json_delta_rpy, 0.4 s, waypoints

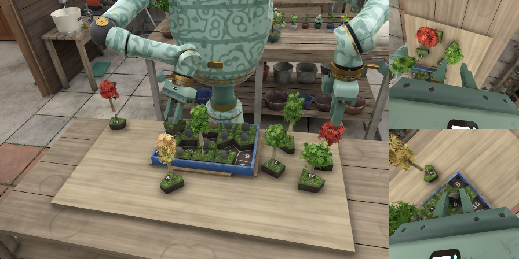R 413 -103 179, 44 -25 -86, -50 -87 0, 28. L 502 385 294, -1 0 -100, 100 0 -1, 32. Base. Camera 1210 227 794, -75 -24 -62, -24 97 -9

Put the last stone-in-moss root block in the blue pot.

{"right": {"position": {"x": -20.1, "y": 156.1, "z": -3.1}, "rotation": {"roll": 0.1, "pitch": 0.2, "yaw": 19.9}, "grip": 0.16}, "left": {"position": {"x": 0.0, "y": 0.2, "z": -0.1}}, "base": {"forward": -0.1, "left": -0.2, "turn_left": 0.0}}
